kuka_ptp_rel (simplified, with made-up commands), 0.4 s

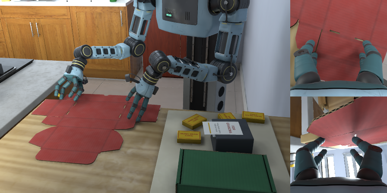R joints 6 10 4 97 33 -58 -111, 584 -244 28, 71 29 -64, -29 95 12, 64, tips 18 -41 131, 19 40 131, -19 40 131, -19 -40 131. L joints 6 3 -19 109 18 -87 74, 472 58 27, 33 -37 -87, -65 -76 7, 112, tips 19 66 131, 19 -65 131, -19 -67 131, -19 66 131. Torso joints 756. Base. Camera 1214 876 616, -63 -64 -44, -70 72 -3

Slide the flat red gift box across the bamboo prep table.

R: PTP_REL {A1 0.10, A2 0.37, A3 0.22, A4 1.42, A5 -0.02, A6 -1.39, A7 0.80}
R: SET_thumb({thumb_x 1.0, thumb_y 0.1, thumb_z 0.0})
L: PTP_REL {A1 -0.30, A2 -0.03, A3 -0.09, A4 1.94, A5 -0.35, A6 -1.50, A7 0.80}
L: GRIP(111.5)
